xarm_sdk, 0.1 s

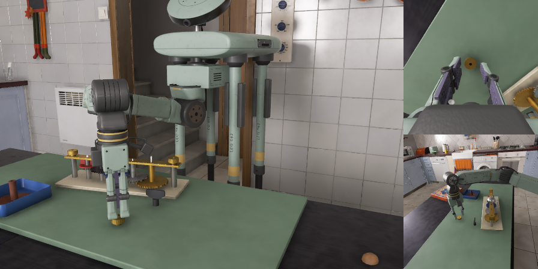R 789 240 60, 0 0 -100, -57 -82 0, 41. Base. Camera 1258 811 395, -79 -57 -24, -58 81 0
arm.set_servo_cartesian([788.8, 240.1, 59.8, -180.0, 0.0, -35.0])
arm.set_gripper_position(292)
base.move(0.0, 0.0, 0.0)

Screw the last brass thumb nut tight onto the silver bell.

arm.set_servo_cartesian([788.8, 240.1, 52.8, -180.0, 0.0, -35.0])
base.move(-0.1, 0.1, 0.0)
